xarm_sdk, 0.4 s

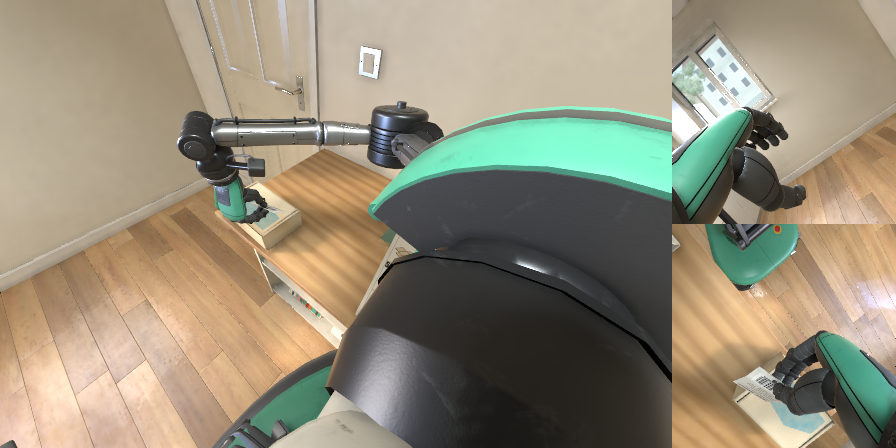R 445 -272 1010, 16 -71 -69, -16 67 -72, 0, tips 15 41 123, 23 53 124, 6 53 125, -10 43 56, -22 42 51. L 516 252 953, 64 -7 -77, -76 10 -64, 62, tips 15 -9 124, 21 -85 125, 4 -85 126, -12 -86 121, -28 -88 110. Base. Head -52 47. Camera 65 -63 1401, 39 -54 -75, -79 -62 3
right.set_servo_cartesian([444.8, -271.8, 1010.2, -133.6, -0.4, -167.1])
right.set_gripper_position(0)
right.move_thumb(14.7, 41.4, 123.2)
right.move_index(23.4, 53.1, 124.4)
right.move_middle(6.3, 52.5, 124.7)
right.move_ring(-10.0, 43.4, 55.6)
right.move_little(-22.0, 42.0, 51.0)
left.set_servo_cartesian([516.3, 252.4, 952.6, -140.2, 0.2, -96.9])
left.set_gripper_position(546)
left.move_thumb(15.1, -8.5, 124.1)
left.move_index(21.1, -85.3, 125.4)
left.move_middle(4.0, -85.1, 125.6)
left.move_ring(-12.4, -86.3, 121.2)
left.move_little(-27.7, -88.2, 109.5)
base.move(0.0, 0.0, 0.0)
head.move(-51.9, 47.0)

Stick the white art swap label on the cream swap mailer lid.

right.set_servo_cartesian([471.5, -227.0, 1008.0, -133.0, -0.5, -155.6])
right.move_thumb(13.7, 48.4, 121.2)
right.move_index(22.1, 49.8, 123.1)
right.move_middle(5.5, 49.6, 122.6)
right.move_ring(-10.1, 43.7, 55.4)
right.move_little(-21.6, 42.0, 51.0)
left.set_servo_cartesian([516.2, 252.4, 952.6, -140.2, 0.2, -97.0])
left.set_gripper_position(543)
left.move_thumb(15.0, -9.2, 124.2)
left.move_index(21.1, -84.8, 125.3)
left.move_ring(-12.6, -86.5, 121.7)
base.move(0.0, -0.1, 0.0)
